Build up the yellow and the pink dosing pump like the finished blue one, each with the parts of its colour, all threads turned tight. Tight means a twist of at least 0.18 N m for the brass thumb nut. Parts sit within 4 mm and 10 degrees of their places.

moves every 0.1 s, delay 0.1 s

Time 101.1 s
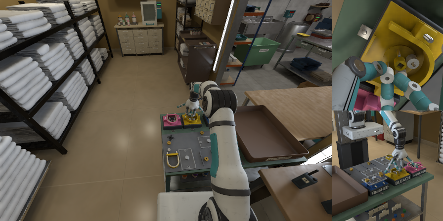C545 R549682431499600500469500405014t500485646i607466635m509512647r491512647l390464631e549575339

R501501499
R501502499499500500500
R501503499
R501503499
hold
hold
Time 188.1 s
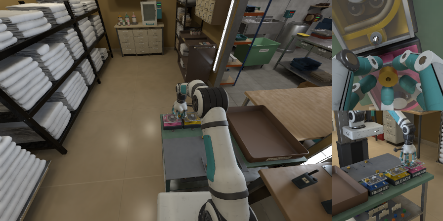C545 R527681425500600500414500450032t500476646i523493646m514520646r486519646l478493646e539571335

R501499499500449500500m501501500r500501500
R501498499501455500500t500503500i497501500m499498500r502498500l503501500
R501499498501465500500t500505500i496501500m498497500r503497500l504501500
R501499498500486500500i496501500
R501499499500510500500t500505500i496501500m498497500r502496500l504502500
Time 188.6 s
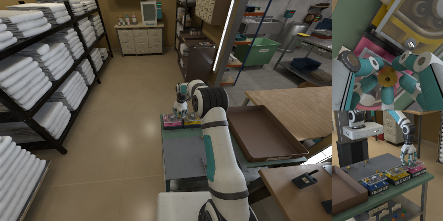C545 R527681425500600500486500401027t500480646i520493646m513518646r487518646l480493646e539571335

R501499500500530500500t500505500i496502500m498497500r502496500l504502500
R501499499500544501500t500503500i495502500r503496500l499500500
R501499498500550501500t500501499i499501499m500501500r501499499l501500499
R501500498500551500500t500504498i495502497m496497498r503496497l506501497
R501500499500552500500t500508496i491503495m494493496r506492495l511503495
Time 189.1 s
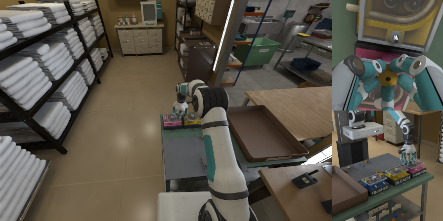C545 R526681425499600500425500434023t500482647i518494647m513516646r489516647l481494647e539570335

R501499499500552500500t500510495i488504493m492491494r507489493l513504494
R501499499499552500500l511504494
R501499499499551500500
R501499499500551500500i489503494l510504495
R500499499501552500500
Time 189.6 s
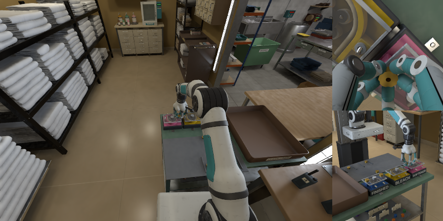C545 R527681425500600500404500527020t500483646i517495646m512515646r490515646l483495646e539571336

R500499500500552500500
R501499500500552501500
R501499500500552501500
R501499500500551500500
R501499500500551500500
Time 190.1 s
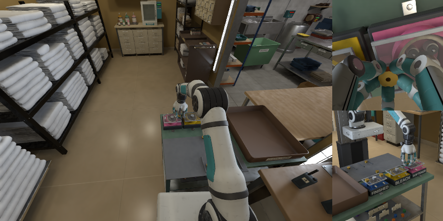C545 R526681425500600500470500595020t500483646i517494646m512515646r490515646l483495646e539571336

R501499500500552500500
R501499500500552500500
R501499500501552500500
R502499500501552500500
R502499500500551500500
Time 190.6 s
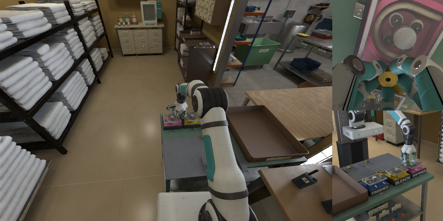C545 R526681425500600500564500577020t500483646i517494646m512515646r490515646l483495646e538571336

R502499500500551500500
R502499500500552500500r505489494
R502499500501552500500
R502499500501552500500
R502499499500551500500
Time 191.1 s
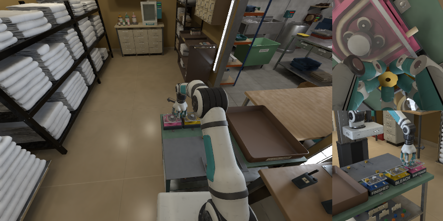C545 R526681425500600500600500499020t500483646i517495646m512515646r489515646l483495646e539571336

R503499499500551500500
R502499499500552500500
R502499499500548500500t500505497i493501497m495495497r504494497l506503497
R502499499500538500500t500501500i499500500m499499500r501499500l501501500
R502499499500526500500t500499500i501500500m500501500r500501500l499500500
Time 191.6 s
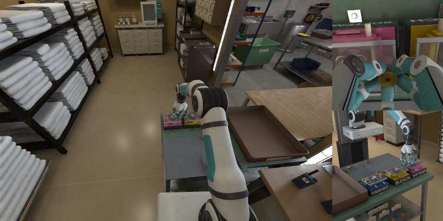C545 R526681425499600500550500413021t500483647i517494646m512515646r489515646l483494646e539571336

R502499499500513500500m500501500
Rt500500499i501500499m501501499r499500499l500500499
Rt500499499r499500499l500500499
Rt500496499i504499500m502503500r497503499l497499499
Rr497504499l496498499
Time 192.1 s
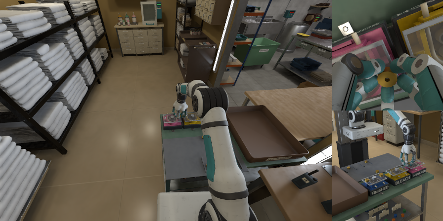C545 R527681425499600500534500406025t500480646i518494646m513517645r488517646l480494646e539571336

R501499499500497500500t500497500m501501500r498503500
R500499499500486500500t500498501r500501501l498499501
R500499499500473500500i501499500m500500501
R501499499501460500500t500499500m500501501
R501499499501452500500i501500500
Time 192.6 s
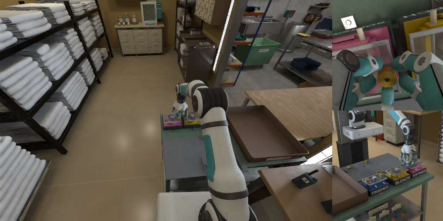C545 R526681425500600500560500420032t500476647i522493646m514519646r486520646l477492647e539571336

R501498499500449500500
R501499499500449500500
R501499499500449500500
R501499499500448500500
R501499499500448500500
